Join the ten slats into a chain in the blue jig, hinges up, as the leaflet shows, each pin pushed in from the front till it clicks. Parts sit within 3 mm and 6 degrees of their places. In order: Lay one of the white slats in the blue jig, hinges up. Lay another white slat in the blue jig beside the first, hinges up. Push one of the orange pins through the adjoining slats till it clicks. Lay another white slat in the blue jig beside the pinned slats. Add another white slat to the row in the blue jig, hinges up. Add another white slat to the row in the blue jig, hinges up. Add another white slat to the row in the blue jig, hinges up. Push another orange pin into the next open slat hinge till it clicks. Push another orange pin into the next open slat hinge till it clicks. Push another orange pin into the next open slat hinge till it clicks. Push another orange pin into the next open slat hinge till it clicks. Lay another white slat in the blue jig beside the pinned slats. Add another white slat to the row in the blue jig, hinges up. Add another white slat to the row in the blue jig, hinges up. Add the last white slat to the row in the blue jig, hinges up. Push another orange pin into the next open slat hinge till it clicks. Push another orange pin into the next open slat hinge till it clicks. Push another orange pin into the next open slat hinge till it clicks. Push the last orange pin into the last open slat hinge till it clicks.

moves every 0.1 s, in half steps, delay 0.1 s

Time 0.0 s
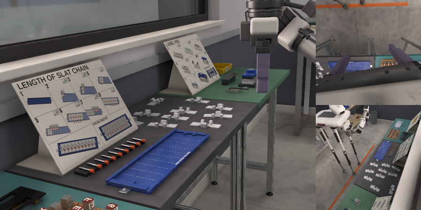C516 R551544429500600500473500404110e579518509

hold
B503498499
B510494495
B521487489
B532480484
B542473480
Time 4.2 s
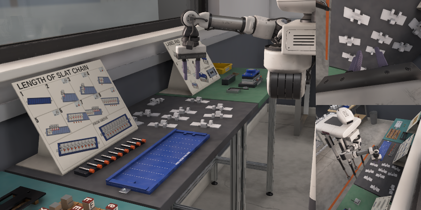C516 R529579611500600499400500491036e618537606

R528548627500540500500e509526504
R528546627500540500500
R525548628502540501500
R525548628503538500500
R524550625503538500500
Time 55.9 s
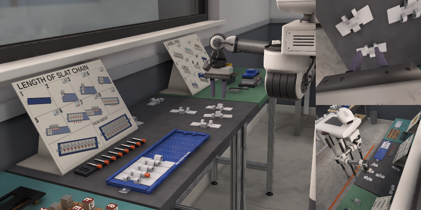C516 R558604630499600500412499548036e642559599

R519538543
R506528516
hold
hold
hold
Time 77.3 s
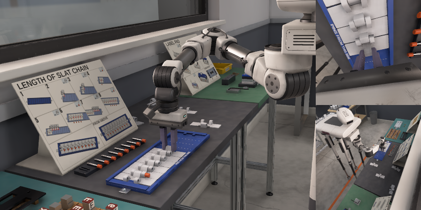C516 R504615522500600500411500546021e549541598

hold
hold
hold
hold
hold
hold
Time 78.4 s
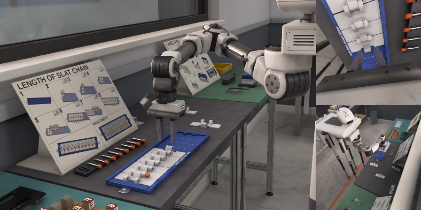C516 R502606521500600501415499552033e549537597

R441480476500562500500e452508471
R432498472500572500500e443520467
R429502469500576500500e444508461
R426502470500576500500e451490455
R426500470500576503500
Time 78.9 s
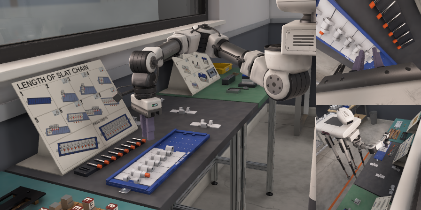C516 R486602514501600501456500590024e538537589

R426502470500576503500
R426500470499578502500
R427500468499578502500
R429504469499576502500
R436514472502566501500
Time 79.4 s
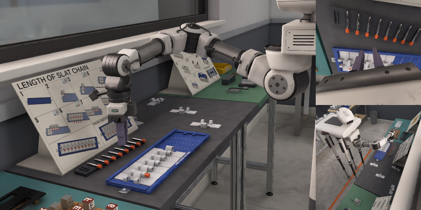C516 R469602507500600500515500599024e527534577

R445524478500556500500
R464536485499536502500
R482540495499518502500
R496528499502506501500
hold
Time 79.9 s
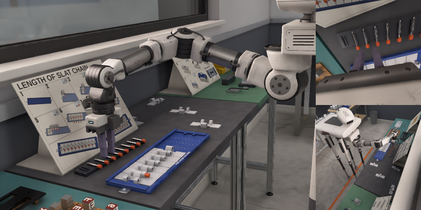C516 R458609502500600500554500584024e519537568

hold
hold
hold
R500514497
R500526497
R501534498
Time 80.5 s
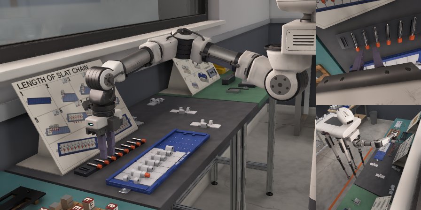C516 R458610502500600501554500584024e519538567

R502530501
R500518500
hold
hold
R500500500499500502477
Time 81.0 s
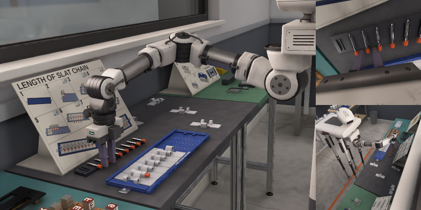C516 R458616502500600501554500584024e518540567

hold
R502500501500500500500
hold
hold
hold
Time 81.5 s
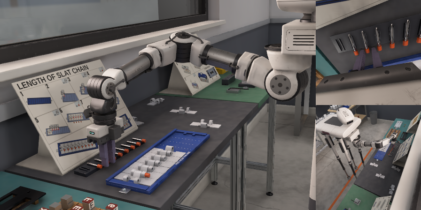C516 R458616502500600500554500584013e518540568

hold
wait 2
R500496500
R501474498
R505448496
R520434489
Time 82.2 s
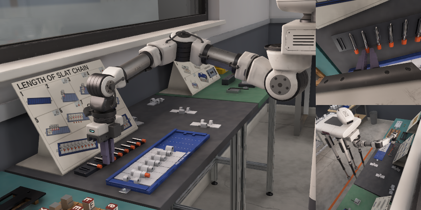C516 R458613502500600500554500584010e518540567

R538440480500498500500e513480509
R564464469498496499500e510502517
R586490458500496497500e509506519
R607504446501494498500
R619506439501494498500e502500504
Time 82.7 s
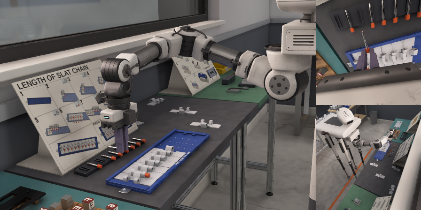C516 R472603495500600500552500585010e521536570

R625506437498494499500e494518501
R623510437498494499500e490514493
R607522446498494499500e487506484
R587534456e485506477
R554544472500498497500
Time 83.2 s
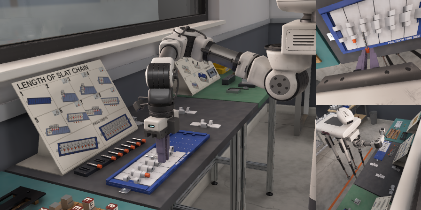C516 R501607481499600500547500588010e520536569

R526546487
R508532496
R503514500500498500500
hold
hold
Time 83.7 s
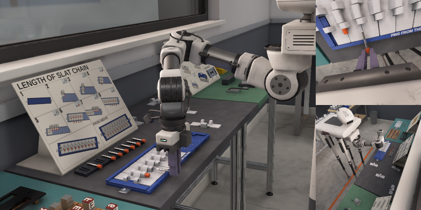C516 R507614478501600500547500588010e518539566

hold
R497502500
R494506501
R490506503
R487504508
R483500510
R483500510
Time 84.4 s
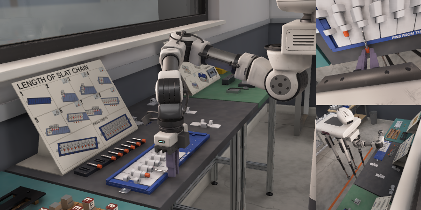C516 R505615479501600500546500589010e518540567

R480500511
R476500513
R474500513
R474500513
R475500514
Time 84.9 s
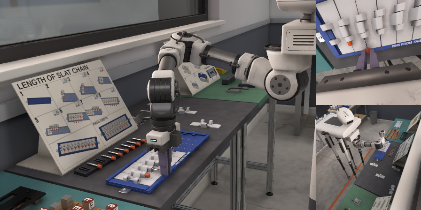C516 R500615481501600500546500589010e519541569

R474500516
R472500515
R472502515
R479502512
R483500510
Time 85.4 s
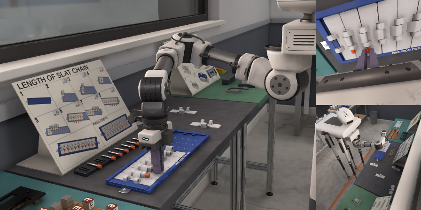C516 R495615484502600500546500589010e519542570

hold
hold
R495502504
R496502502
R497502500
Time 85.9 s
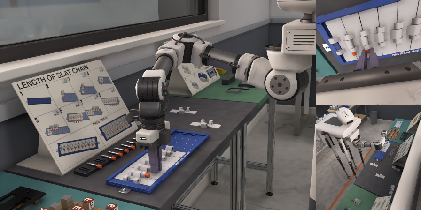C516 R494615485502600500546500589010e519542570

hold
hold
R500500500500500500500
hold
hold
hold
R500500500500500500512
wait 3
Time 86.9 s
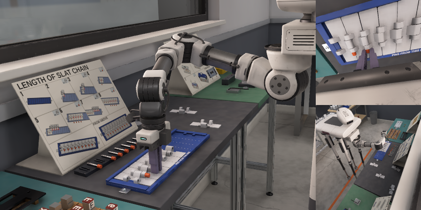C516 R494615485501600500546500589015e519542570

hold
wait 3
R497478500
R493452503499500502500
R484434506499502502500
R474434509500502500503
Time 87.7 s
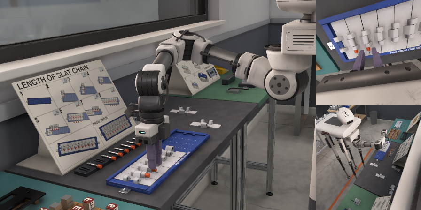C516 R493609485500600499546500589022e520539570

R455456512500502500500
R437480517500504500500
R412498524502506501500
R392502529502508501500
R384504533502508501500
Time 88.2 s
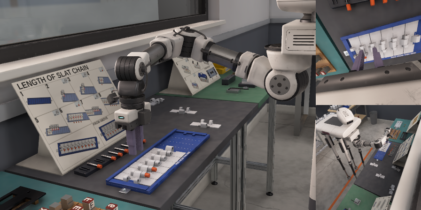C516 R480601488500600499549500587025e520537569

R388506531500508500500
R408514526
R433526519500504503500
R461536510
R482540505
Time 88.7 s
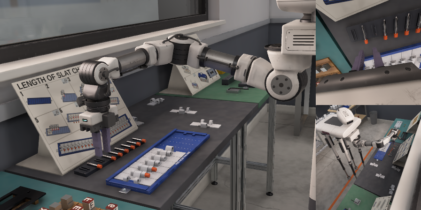C516 R455605495500600500554500584025e515542563

R494528501
hold
hold
hold
R500514500
R500528500
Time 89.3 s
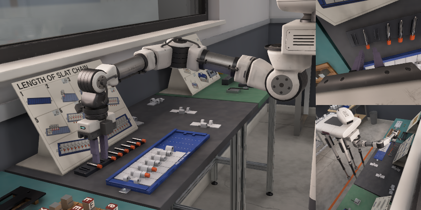C516 R453610495499600500554500584025e514545562

R500534500
R498528499
R500518500
hold
hold
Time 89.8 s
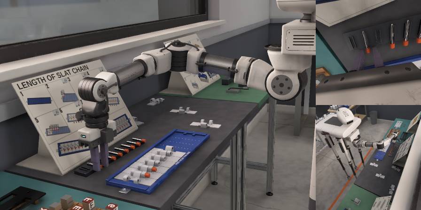C516 R453616495500600500554500584025e513548562

R500500500500500500476
hold
hold
hold
hold
hold
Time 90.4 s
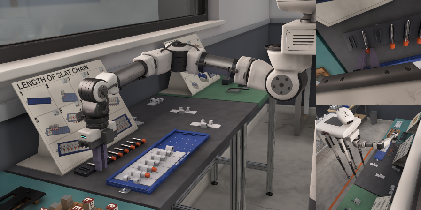C516 R453616495499600500554500584011e514548563

hold
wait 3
R500478500
R506454499
R517434497
R533436494
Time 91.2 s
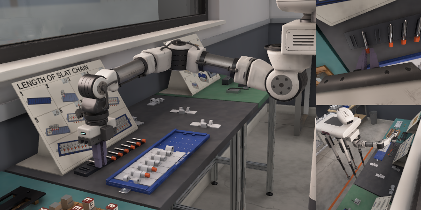C516 R453614495499600500554500584010e514546563

R553456491501498498500
R575484487500496497500e519488528
R598500483500494497500
R613506482
R623504479500496500500
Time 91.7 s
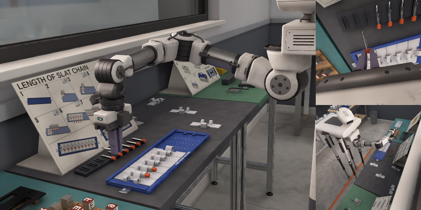C516 R469603493500600500552500585010e519540568

R625504478500494500500
R625506478500494497500
R621512480500494497500
R602524484
R577536488
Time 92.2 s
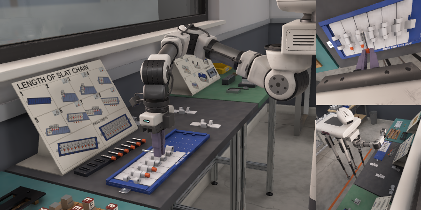C516 R499605488500600500548500588010e525535574

R546544491500498497500
R523542495e488526496
R507528497e491520499
hold
hold
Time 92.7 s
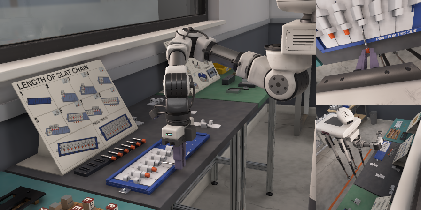C516 R510614486501600500547499588010e523538574

hold
R498504503
R497508505
R493508507498500499500
R488504506
R484502508
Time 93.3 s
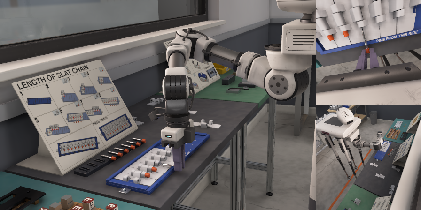C516 R510615487501600500547500588010e524539575

R483500510
R479500512
R476500513
R475500512
R474500513
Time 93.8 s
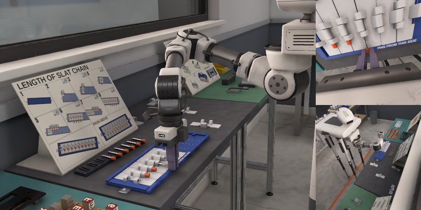C516 R505615490501600499547500588010e525539577

R474500513
R472500515
R472500515
R474502513
R478502511
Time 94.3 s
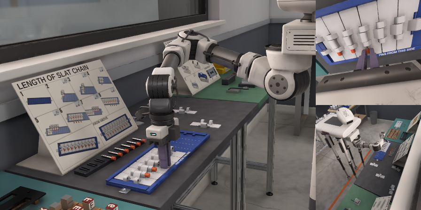C516 R500615492502600499546500589010e525540578

R483502510
R488502506
hold
R492502504
R496500502
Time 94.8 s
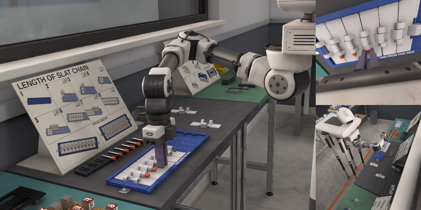C516 R498615493503600499546500589010e525541578

hold
hold
R500500500500500500500
hold
hold
hold
R500500500500500500512
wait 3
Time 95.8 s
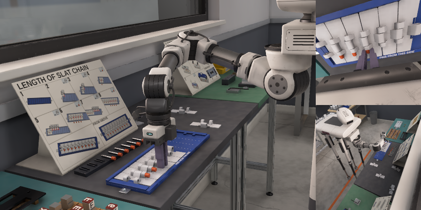C516 R498615493502600499547500588010e525541578

hold
hold
R496478502502500501500
R492454504
R485434507500500503500
R478434511500502503503
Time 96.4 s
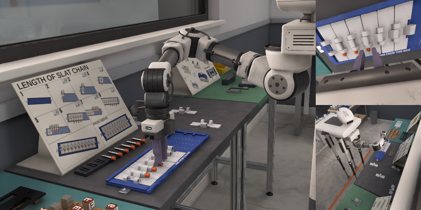C516 R497610493502600499547500588022e526538578

R460454518
R443480526500504500500
R420498537500506500500
R403502544502508501500
R393502547502508501500
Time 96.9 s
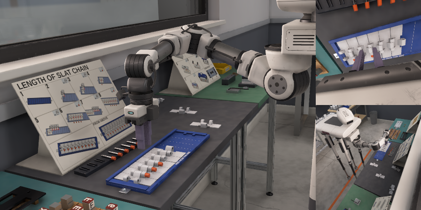C516 R486602498501600499549500587025e528535579

R397504545502506501500
R417514537500506503500
R439524528
R465536515500502503500
R483540507
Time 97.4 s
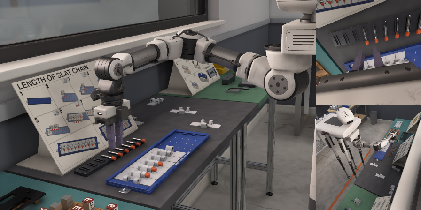C516 R462605509500600500554500584025e524540576

R496528502502500501500
hold
hold
R500500500
hold
R500508500
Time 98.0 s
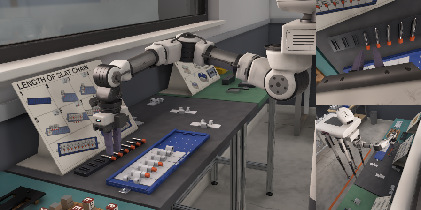C516 R461609509499600501554500584025e523542575

R504520498
R504530498
R503532500
R500524500
hold
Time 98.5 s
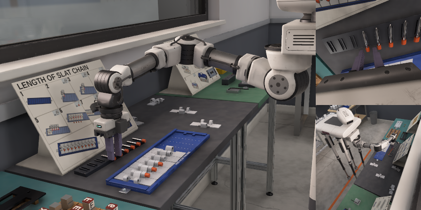C516 R462614509499600501554500584025e522544576

hold
R500500500
R500500500500500500475
hold
hold
hold
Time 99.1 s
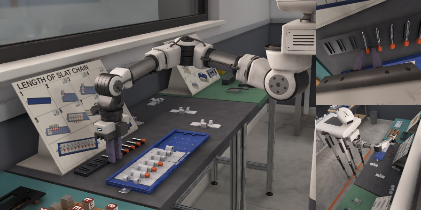C516 R462616509499600500554500584012e522545576

hold
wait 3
R503474500
R507448497e508482503
R522432493
R542440488500498497500
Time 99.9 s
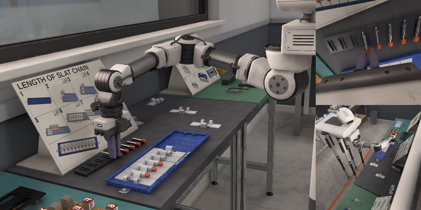C516 R462611509499600500554500584010e523543576

R569462482
R592488474498496499500
R615506469500494500500
R629508463501494498500
R636508464500494497500
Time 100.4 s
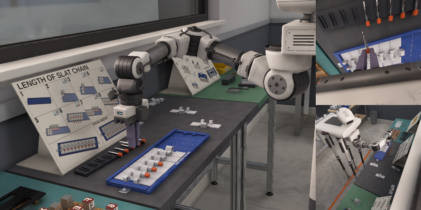C516 R478603505499600500552500585010e529537580

R633510464500494497500
R617520470498494499500
R593532475e497506498
R559544483500496497500
R529546491
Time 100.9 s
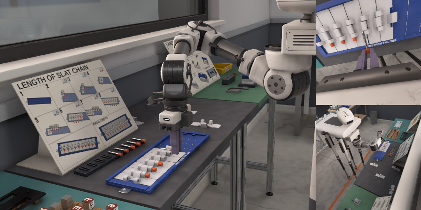C516 R511608496499600500548500588010e532533583

R510532497
hold
hold
hold
hold
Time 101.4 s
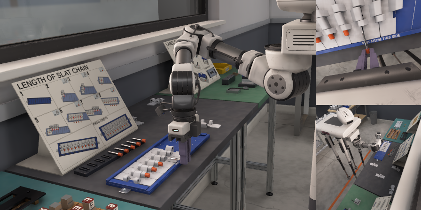C516 R515614495500600500546499589010e530536582

R497504500
R495506504498500499500
R491506506
R488504506
R485502507
R481500509
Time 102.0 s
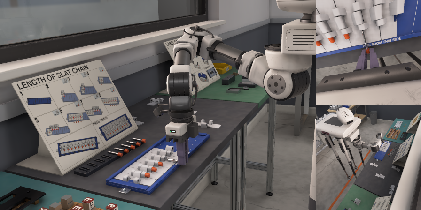C516 R513615496501600500546500589010e531537583

R479500512
R478500514
R475502514
R474500513
R474500513
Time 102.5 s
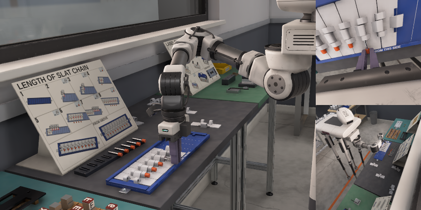C516 R508615499501600500546500589010e532538584

R472500515
R471500514
R474502513
R479502509
R484502508
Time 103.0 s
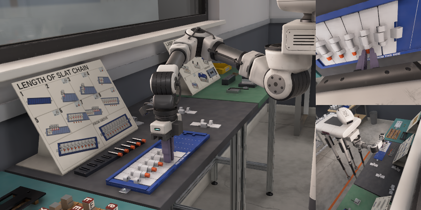C516 R502615501502600499546500589010e532539585

hold
hold
R492500504
R493500503
hold
R493500503
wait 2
R500500500500500500500
hold
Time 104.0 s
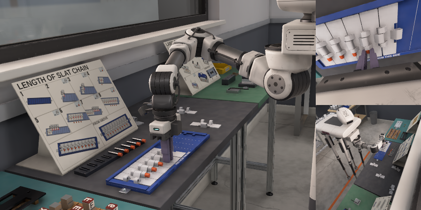C516 R502615501502600499546500589010e532539585

hold
hold
R500500500
hold
hold
hold
R500500500500500500512
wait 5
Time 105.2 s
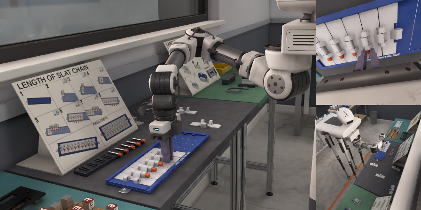C516 R502615501502600499546500589019e532539585

hold
hold
R496478502500500503500
R490454503
R484434506500502500500
R476434510500502497503
